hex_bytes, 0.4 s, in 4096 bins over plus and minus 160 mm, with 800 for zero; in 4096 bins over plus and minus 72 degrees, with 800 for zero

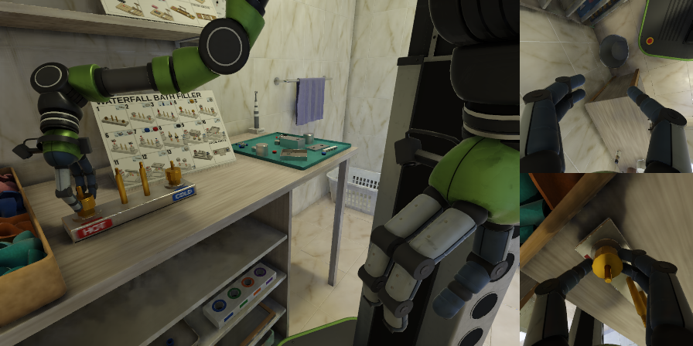R -392 239 480, -1 100 3, -26 -3 97, 33, tips 0 -26 144, 12 24 146, -12 25 146. L 131 181 157, -36 93 -11, 89 37 27, 60, tips 0 39 145, 12 -38 146, -12 -38 146. Base. Camera 314, -1 36 93, 100 2 0

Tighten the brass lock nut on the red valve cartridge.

7FB8007FC8008008009EA80077080880089C806800887804800800800800800800852800800800800800800800800800800800800
